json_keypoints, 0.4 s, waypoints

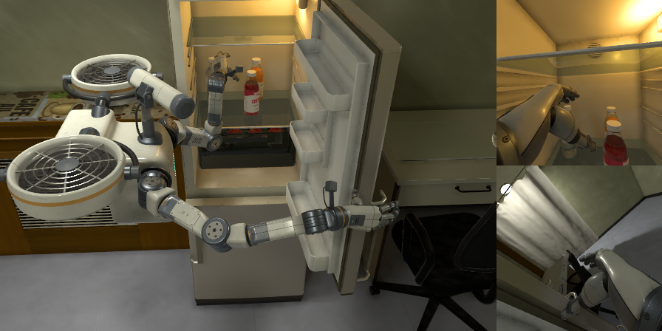R 701 -298 1192, 53 83 -18, 85 -53 0, 96, tips 15 -12 123, 21 106 124, 4 106 125, -13 107 122, -28 104 102. L 316 536 1246, 44 75 -50, 35 -66 -67, 95, tips 15 9 124, 21 -101 125, 4 -102 125, -12 -103 122, -28 -102 104. Camera 294 -1293 2011, 4 82 -57, 100 -5 0
{"right": {"points": [637.7, -397.7, 1213.4, 651.8, -266.8, 1192.7, 749.8, -328.8, 1192.2], "thumb": [15.0, -12.1, 123.1], "index": [21.1, 105.7, 124.2], "middle": [4.0, 106.4, 125.3], "ring": [-12.5, 106.7, 121.6], "little": [-28.1, 104.4, 102.2]}, "left": {"points": [263.1, 446.3, 1305.5, 336.1, 497.9, 1206.9, 296.0, 573.6, 1284.3], "thumb": [15.2, 8.9, 123.9], "index": [21.0, -101.1, 125.3], "middle": [4.4, -102.0, 125.3], "ring": [-12.4, -102.6, 121.6], "little": [-28.1, -102.1, 103.6]}}

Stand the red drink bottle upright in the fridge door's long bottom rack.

{"right": {"points": [637.7, -397.8, 1213.3, 651.8, -266.9, 1192.6, 749.8, -328.9, 1192.0], "thumb": [14.9, -12.0, 123.1], "index": [21.1, 105.6, 124.3], "ring": [-12.6, 106.7, 121.6]}, "left": {"points": [261.7, 456.0, 1262.5, 350.8, 500.7, 1177.4, 299.7, 577.0, 1229.4], "thumb": [15.3, 4.2, 124.5], "index": [21.0, -96.5, 125.5], "middle": [4.2, -97.8, 125.3], "ring": [-12.4, -97.6, 121.6], "little": [-28.1, -98.1, 105.6]}}
